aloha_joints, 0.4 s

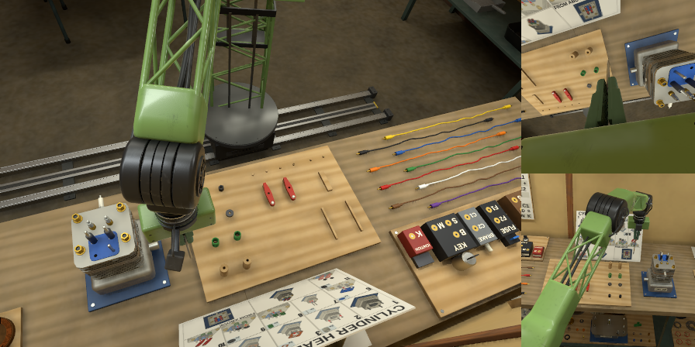R joints 7 61 56 0 63 -24, 1112 -119 256, 0 0 -100, 31 -95 0, 4. Torso joints 853. Base. Camera 1339 -39 864, -53 9 -85, 4 100 9
[0.114, 1.069, 0.972, 0.005, 1.099, -0.426, 0.04, 0.853, 0.000, 0.000, 0.000]

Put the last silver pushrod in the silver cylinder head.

[0.187, 1.059, 0.846, 0.002, 1.236, -0.497, 0.00, 0.853, 0.000, 0.000, 0.000]
